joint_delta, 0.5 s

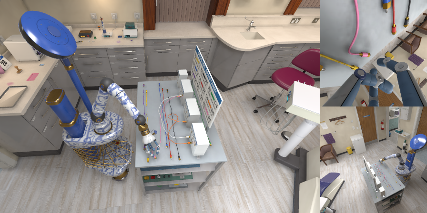R joints -19 21 -55 112 -18 17 48, 499 -342 953, 34 -62 -71, 35 -61 71, 26, tips 0 29 103, 15 8 147, -15 8 146. Torso joints 410. Base. Camera 489 -797 1968, 6 65 -75, 100 -7 2

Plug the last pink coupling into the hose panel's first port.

R515519509514507469502499i500500500m499500500 B500500500
